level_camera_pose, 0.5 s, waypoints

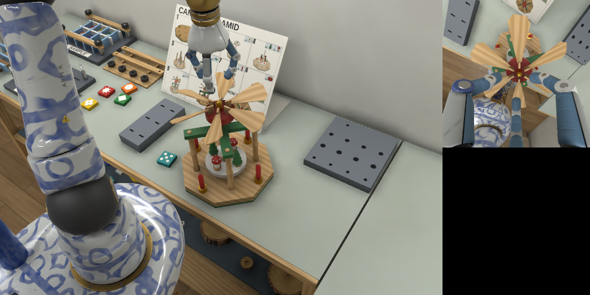R -61 556 752, 1 100 1, 79 0 -61, 54, tips 0 -36 146, 30 17 147, -30 18 147. Base. Camera 879, -6 72 69, 100 8 0
R485639438501600501579500439054t500500500i500500500m500500500 B500500500

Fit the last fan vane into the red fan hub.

R475624446501600501579500439083t500487500i513508500m487507500
